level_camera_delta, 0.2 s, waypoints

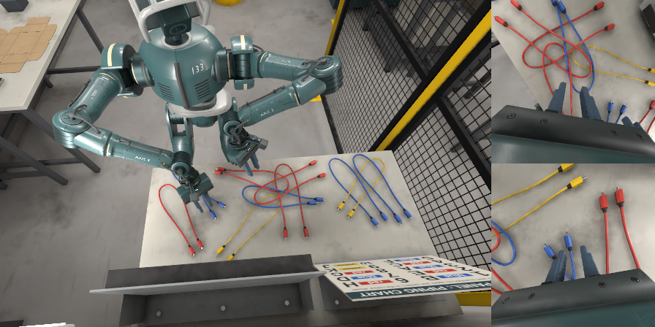R -167 837 300, 23 91 -34, -82 0 -57, 28. L 8 765 411, 30 92 -26, -62 -2 -78, 28. Base. Camera 887, -2 87 49, 100 2 0

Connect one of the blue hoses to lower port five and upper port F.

R510510496500499500500 L500500500500500500500 B500500500
